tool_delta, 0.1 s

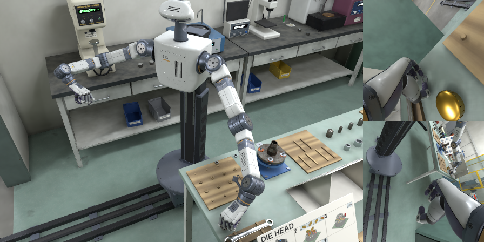R -569 938 1363, -5 97 -25, 98 0 -18, 22, tips 16 21 107, 17 72 108, 7 44 74, -10 40 66, -22 39 60. L 201 1109 681, 10 97 -22, 91 0 41, 10, tips 18 -29 106, 18 -64 107, 7 -44 68, -10 -40 61, -21 -40 55. Base. Camera 1906, 0 61 79, 100 1 0

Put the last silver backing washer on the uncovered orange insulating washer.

R500500500500500500501t500500501i500501500m500500500r500500500l500500500 L500501499500500500490t500496497i501506498m500500497r500500498l500500498 B500500500
